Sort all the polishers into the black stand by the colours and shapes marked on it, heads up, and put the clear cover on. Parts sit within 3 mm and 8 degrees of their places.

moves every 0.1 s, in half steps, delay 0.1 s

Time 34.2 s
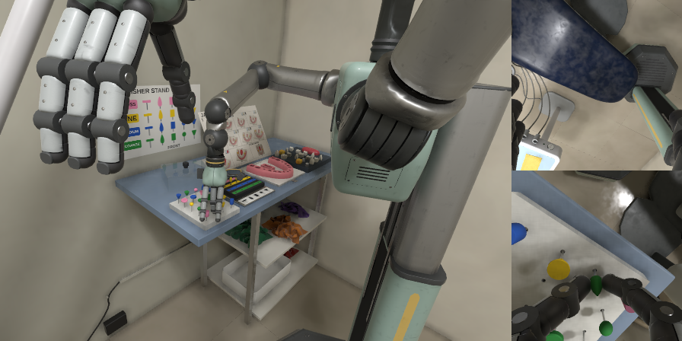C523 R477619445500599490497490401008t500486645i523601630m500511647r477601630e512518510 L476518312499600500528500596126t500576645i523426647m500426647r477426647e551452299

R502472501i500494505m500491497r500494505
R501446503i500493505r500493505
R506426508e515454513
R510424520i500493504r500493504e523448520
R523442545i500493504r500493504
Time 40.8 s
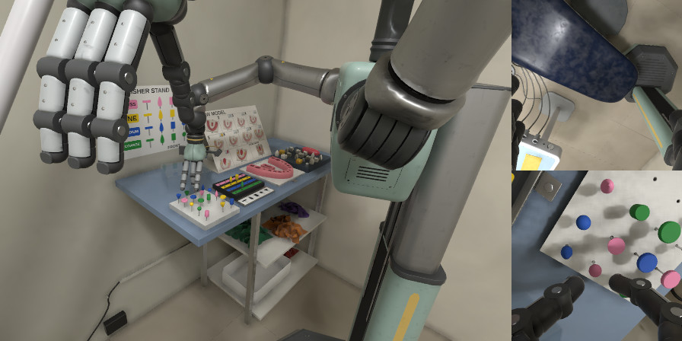C523 R456611477500599489497489401021t500480645i523602629m500518646r477602629e517513517 L476518312499600500528500596126t500576645i523426647m500426647r477426647e551452299

R503530499
R503532499m500501500
R502524501t500499500
hold
R504502501
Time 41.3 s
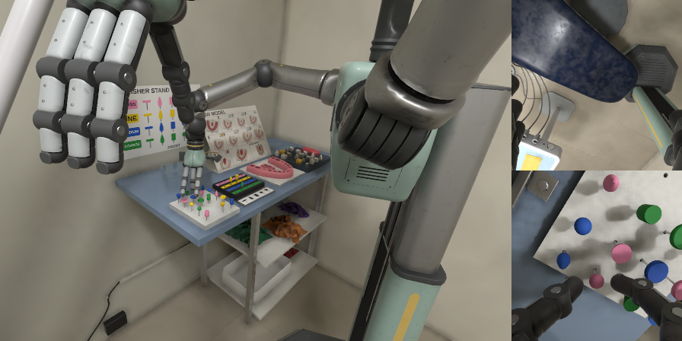C523 R456618477500599489497489401023t500479645i523602629m500520646r477602629e516517516 L476518312499600500528500596126t500576645i523426647m500426647r477426647e551452299

hold
hold
Rt500502500m500499500
Rt500506500m500496500
hold
Rt500506500m500496500
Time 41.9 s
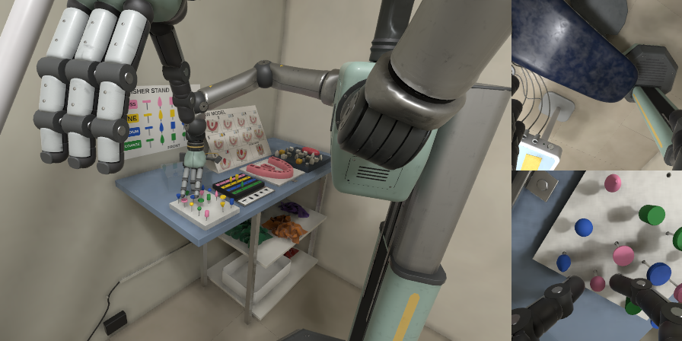C523 R456618477500599489497489401019t500481645i523602629m500518646r477602629e516517516 L476518312499600500528500596126t500576645i523426647m500426647r477426647e551452299

Rt500506500m500496500
Rt500506500m500496500
Rt500506500m500495500
Rt500502499m500496499
Rt500504497i500496504m500491496r500495504
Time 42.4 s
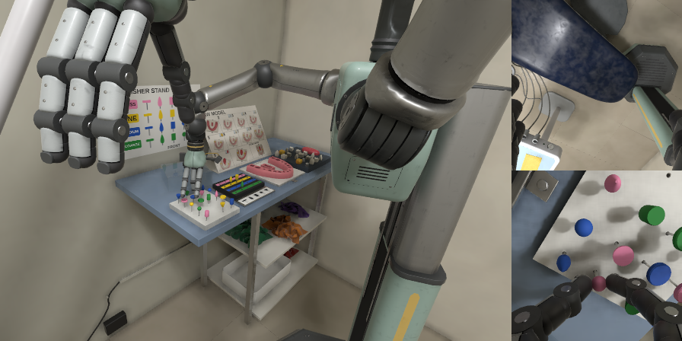C523 R456618477500599489497489401010t500487646i523602629m500515647r477602629e516517516 L476518312499600500528500596126t500576645i523426647m500426647r477426647e551452299

Rt500504497i500494505r500494505
R502494501t500507497i500494505m500490496r500494505
R502470501i500494505m500491497r500494505
R504442501i500494505r500493505
R512424510i500493505r500493505
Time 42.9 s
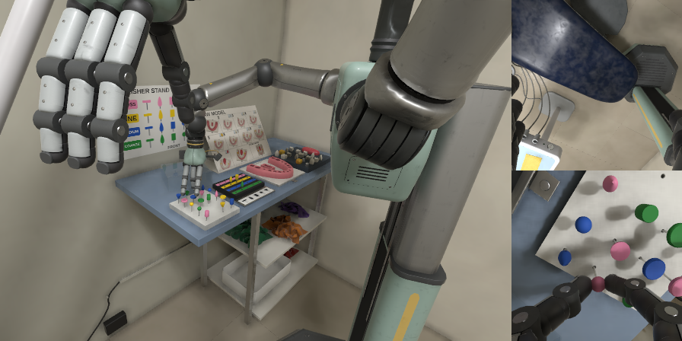C523 R456614477499599490497490401009t500487645i523596635m500514646r477595636e517516516 L476518312499600500528500596126t500576645i523426647m500426647r477426647e551452299

R522422522498502499500t500506498i500497502r500493504e527456521
R542444547500506500500r500494504e543464537
R562472568500510500500i500498501r500495503
R571490579498510499500i500497502r500495503
R574496582498510499500i500496502r500497501
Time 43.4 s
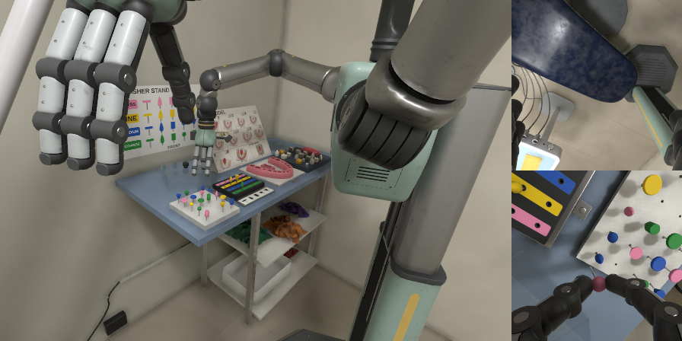C523 R466600489498599489492489401008t500488645i523590639m500514647r477586641e528507526 L476518312499600500528500596126t500576645i523426647m500426647r477426647e551452299

R573500580501510498500
R575500581501510498500i500497501r500499500
R576498579501510498500i500496502e583502541
R574502578500510500500
R564518569500510500500
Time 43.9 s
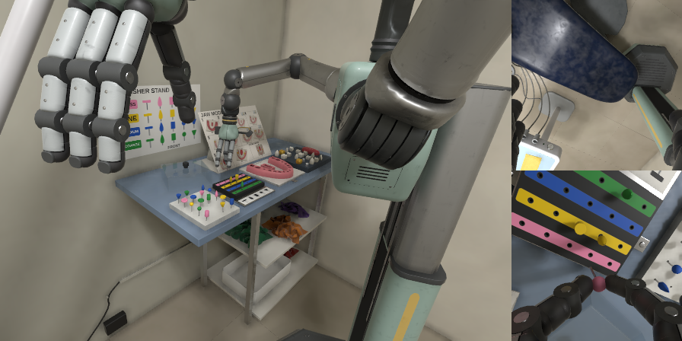C523 R485600510498599489483489402008t500488645i523585642m500514647r477583643e551509541 L476518312499600500528500596126t500576645i523426647m500426647r477426647e551452299

R552538554
R529546528501502498500
R510542507503502499500
R501524498
hold
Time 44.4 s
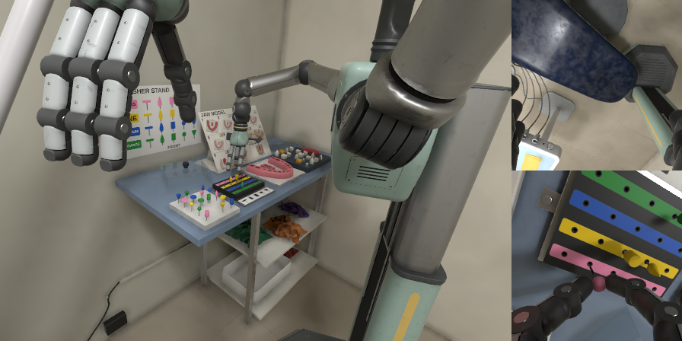C523 R494610520498599489479489403008t500488645i523583643m500514647r477583643e562514546 L476518313499600500528500596126t500576645i523426647m500426647r477426647e551452299

hold
hold
hold
hold
R499498497
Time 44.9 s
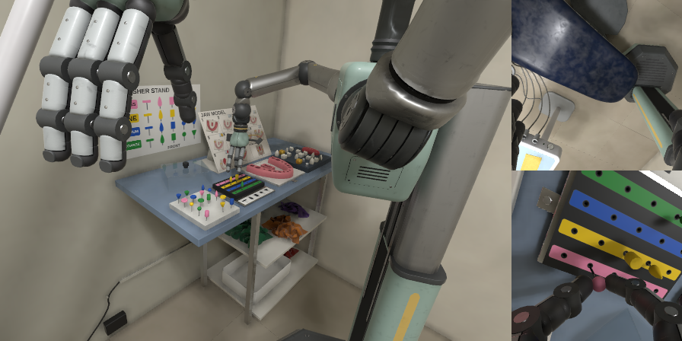C523 R494610520498599490479490403008t500488645i523583643m500514647r477583643e562514546 L477518313499600500528500596126t500576645i523426647m500426647r477426647e551452299

hold
hold
hold
R502506501
R502512501
R500514500
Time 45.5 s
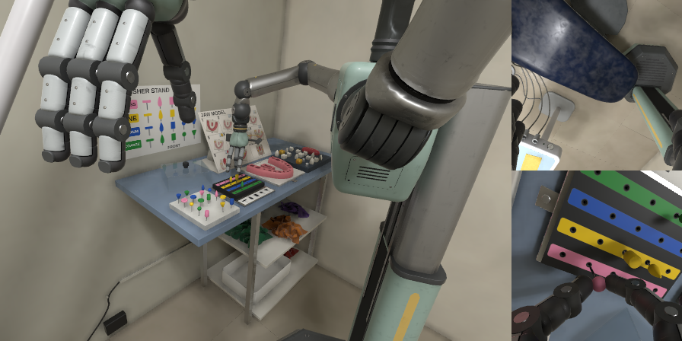C523 R494611520498599490479489403008t500488645i523583643m500514647r477583643e561515546 L477518313499600500528500596126t500576645i523426647m500426647r477426647e551452299

R497512501
R500508500
R503506499
Rt500505499i500499501m500489496
R502500501
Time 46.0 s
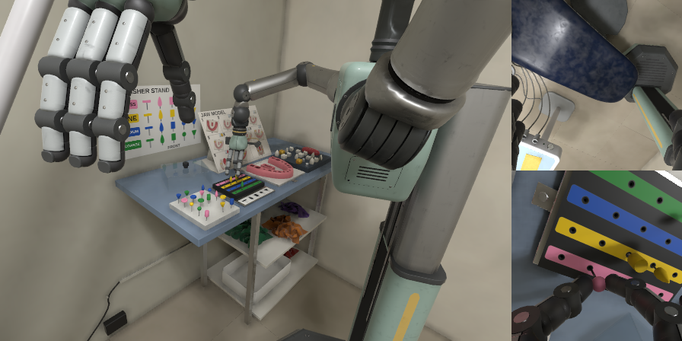C523 R493614520498599490479489403008t500488645i523583643m500514647r477583643e560516545 L476518313499600500528500596126t500576645i523426647m500426647r477426647e551452299

hold
hold
R502506501
R501512503
R501512504
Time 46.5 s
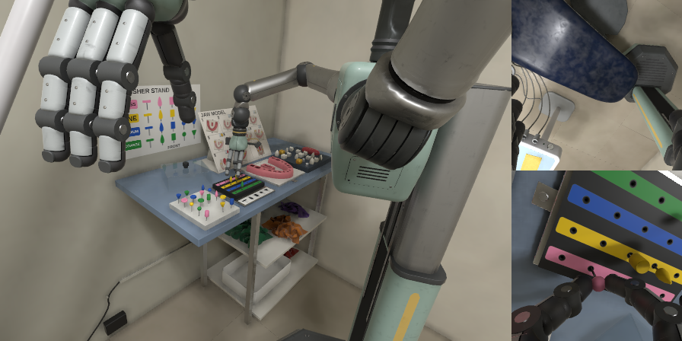C523 R493615520498599490479489403008t500488645i523582643m500514647r477583643e560516545 L477518313499600500528500596126t500576645i523426647m500426647r477426647e551452299

R499508502
R502506501
hold
hold
hold
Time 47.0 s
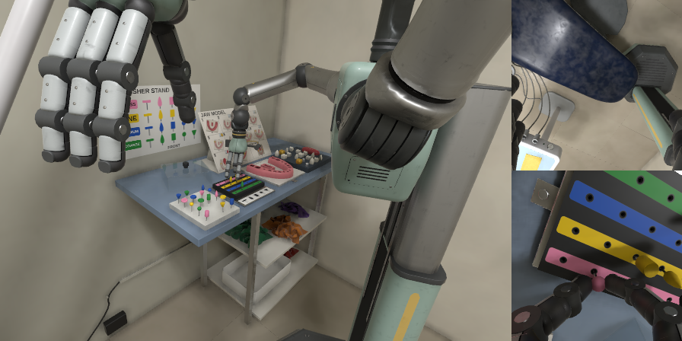C523 R493617521498599490479489403009t500487646i523582643m500514647r477583643e560517545 L477518313499600500528500596126t500576645i523426647m500426647r477426647e551452299

Rt500503499m500495498
Rt500499500m500499500
Rm500501500
Rt500499500
Rt500499500m500501500
Rt500499500m500501500
Rt500494500i500501499m500505500r500501499
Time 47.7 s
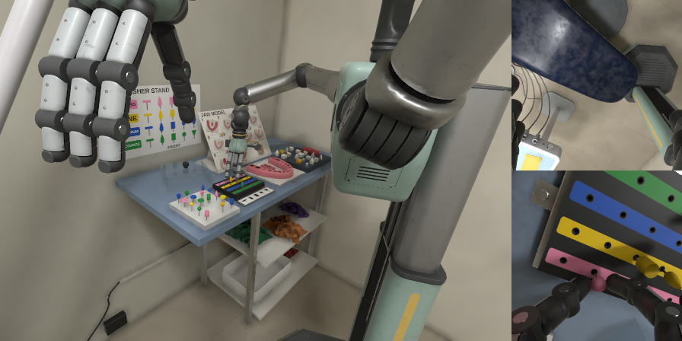C523 R493617521498599490479489403012t500486646i523582643m500516647r477583643e560517545 L476518313499600500528500596126t500576645i523426647m500426647r477426647e551452299

Rt500492500i500510494m500506500r500510494
Rt500494499i500513492m500504499r500512493
Ri500513491m500501500r500512493
Ri500511492m500499500r500510493
Ri500508493r500508493
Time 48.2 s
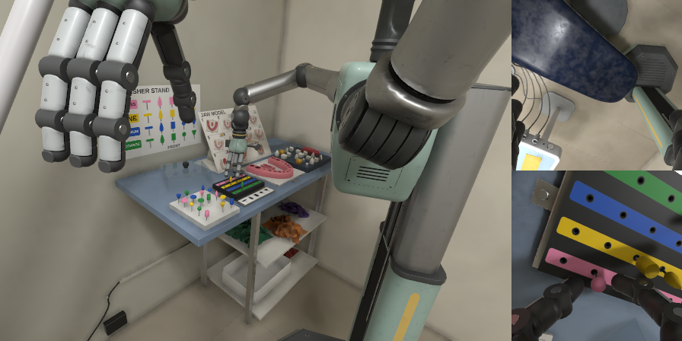C523 R493617521498599490479489403023t500479645i523595636m500521647r477595635e560517545 L477518313499600500528500596126t500576645i523426647m500426647r477426647e551452299

R501482498i500506495r500506495e500488500
R498454493e501476498
R488448471
R476468438i500504497
R465486411
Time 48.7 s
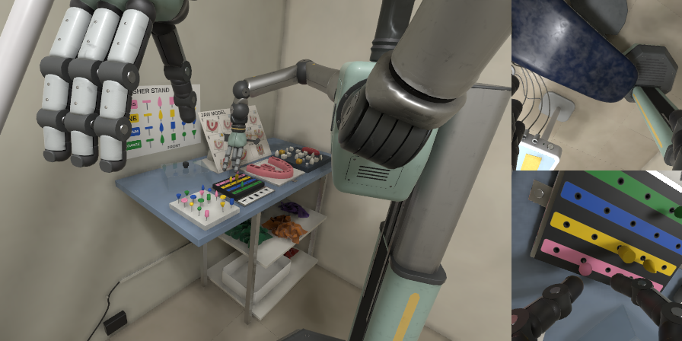C523 R491609517498599490479489403023t500479645i523600631m500520647r477602629e559514545 L477518313499600500528500596126t500576645i523426647m500426647r477426647e551452299

R459498405i500502498
R459504403500498500500e425492466
R462504402
R463502404
R463504404
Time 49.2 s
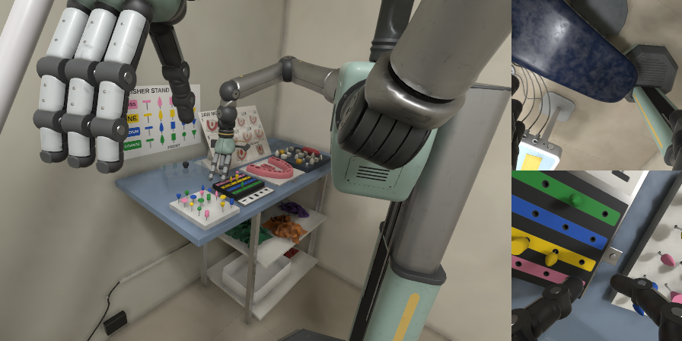C523 R480610491498599490480490403023t500479645i523603629m500520647r477602629e541512537 L476518312499600500528500596126t500576645i523426647m500426647r477426647e551452299

R462504408
R462502408497498501500e433502445
R470502423e445498449
R478500443
R489500467
